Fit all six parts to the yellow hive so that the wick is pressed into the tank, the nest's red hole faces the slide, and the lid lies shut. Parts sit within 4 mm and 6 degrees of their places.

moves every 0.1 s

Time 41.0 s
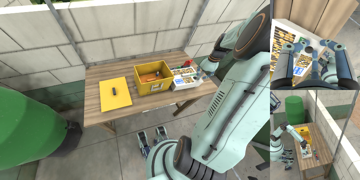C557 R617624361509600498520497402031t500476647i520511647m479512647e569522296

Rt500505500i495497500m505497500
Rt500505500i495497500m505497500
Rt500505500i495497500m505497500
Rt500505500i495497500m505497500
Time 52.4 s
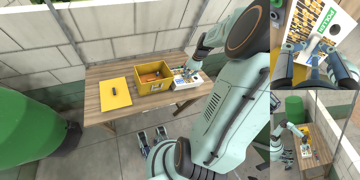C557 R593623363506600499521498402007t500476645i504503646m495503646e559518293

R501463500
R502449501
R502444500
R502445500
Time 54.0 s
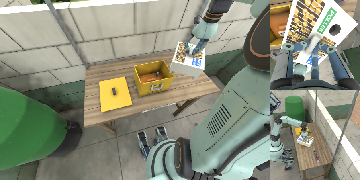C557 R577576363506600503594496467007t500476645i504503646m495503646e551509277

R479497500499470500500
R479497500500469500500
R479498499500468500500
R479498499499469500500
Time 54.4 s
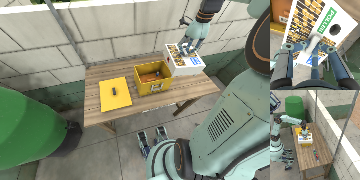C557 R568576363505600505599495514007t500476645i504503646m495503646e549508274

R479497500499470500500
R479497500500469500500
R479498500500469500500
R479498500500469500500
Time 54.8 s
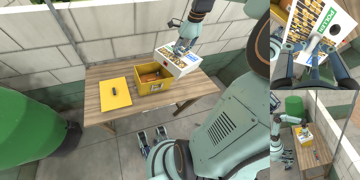C557 R558575364503600506582494557007t500476645i504503646m495503646e547508273

R479498500500469500500
R480497499500469500500
R480497499500469499500
R479498500500469500500
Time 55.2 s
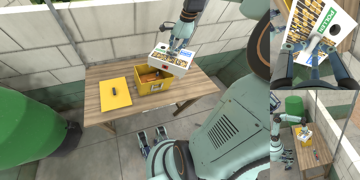C557 R549574363501600507547493588007t500476645i504503646m495503646e546507271

R479498500500469500500
R479498500500469500500
R476498500500469500500
R474498500500471500500
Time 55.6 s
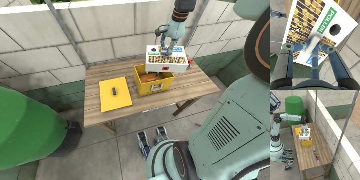C557 R539574364498600507502493600007t500476645i504503646m495503646e545508272

R471501500500476500500
R472505499500481500500
R482509499500489500500
R493511500
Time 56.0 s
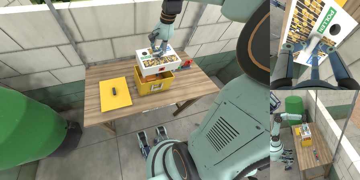C557 R528577363496600507473493596007t500476645i504503646m495503646e544508273

R499508500
hold
hold
hold
hold
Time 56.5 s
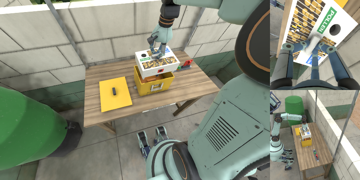C557 R528579363496600507473493596007t500476645i504503646m495503646e544508273

R501507499501500500500
R502515499
R502519499501499500500
R501520500
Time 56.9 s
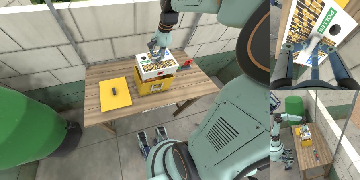C557 R529585363496600508473491596007t500476645i504503646m495503646e544508273

R500518499
R500514499
R499508497
R498503496
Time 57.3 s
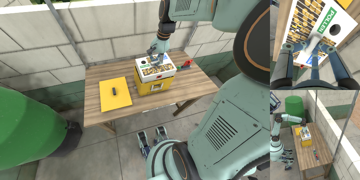C557 R528592363496600508473491596007t500476645i504503646m495503646e544508273

R498504498498500500500
R500507501496500501500
R502512504495500502500
R502514505495500502500
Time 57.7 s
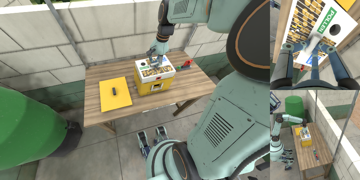C557 R528595363494600504473495596007t500476645i504503646m495503646e543510277

R502516503
R501518501
R500522500
R500524500
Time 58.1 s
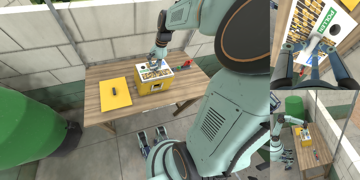C557 R529604364494600501473497596007t500476645i504503646m495503646e543512282

R501521501
R501516500
R500512500
R500509499
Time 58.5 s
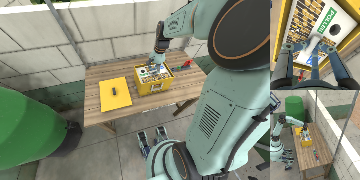C557 R529613364494600501473497596007t500476645i504503646m495503646e543513284

R500504500
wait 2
R500501500t500521490i475485479m525485479
Rt500499500i499500500m501500500
Rt500498500i502501500m498501500
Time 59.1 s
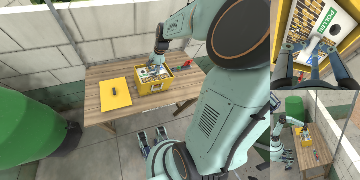C557 R529614364494600501473497596010t500474646i505504647m494504646e543513285

Rt500496500i503502500m497502500
Rt500490500i513507499m487507499
R500499500t500484501i520511500m480511501
R500490500t500482501m481510501
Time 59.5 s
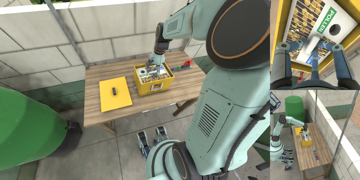C557 R529613364494600501473498596039t500462646i519512646m481511646e543513285

R501480500t500503501i504502501m496502501
R506469502503500500500t500510500
R514463505507501500500i496497500
R526468509511501499500t500512500
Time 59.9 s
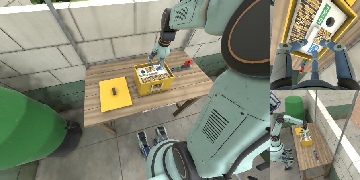C557 R533599366494599508474490596036t500468646i520512647m480512647e544510279

R536479512514501498500t500504499i493496497m506496497
R543491516515501496500t500516494i478487488m522487488
R546500517514501495500t500503499i497498499m503498499
R545507518511501495500t500515494i485491491m515491491
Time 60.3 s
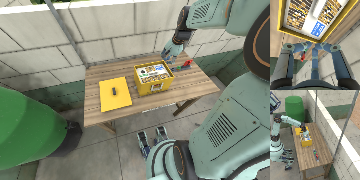C557 R552596373499596529474472592011t500480644i509505642m491505642e546508273

R546511518507501495500t500497504i512507506m488507506
R546513518503501495500t500497503
R547514519502501496500
R546514519501501497500
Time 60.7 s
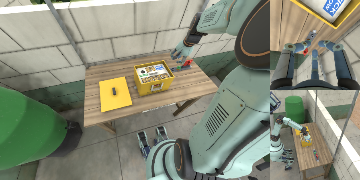C557 R573602382505594533473469591026t500478646i518510646m482510646e550511280

R546513519501501497500
R545513519500501498500
R546514519499500499500
R547514519498499503500
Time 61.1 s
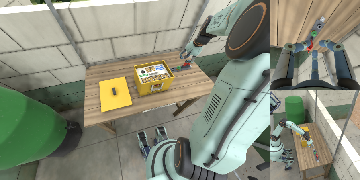C557 R593608390506595532473471592028t500478647i519511647m481511647e557517292

R546513518498499506500
R547513518498498508500
R546513519499497508500
R540515518500498506500
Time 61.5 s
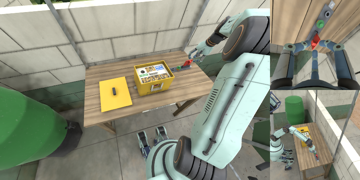C557 R612614398493595529473470592028t500478647i519511647m481511647e572530305

R530517515501499503500
R516517510
R505514506
R499508503
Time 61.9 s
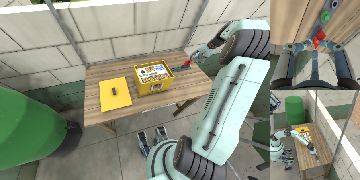C557 R618620402492595530473469591028t500478647i519511647m481511647e580539311

R499502501500500500500
hold
hold
R500506502
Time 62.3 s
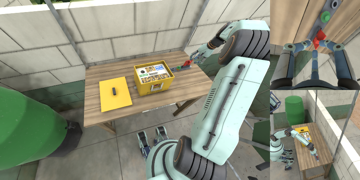C557 R618620402492595530473469591028t500478647i519511647m481511647e580539311

R499513504500501501500
R499517505
R499517505
R498514505
